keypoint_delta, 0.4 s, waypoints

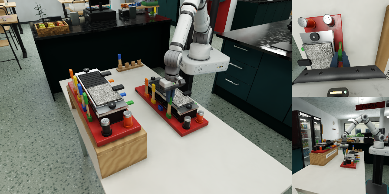R 124 567 823, 0 100 0, -87 0 -50, 11. Base. Camera 719, 0 56 83, 100 0 0

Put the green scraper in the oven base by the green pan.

R501510500488500495508500505 B500500500
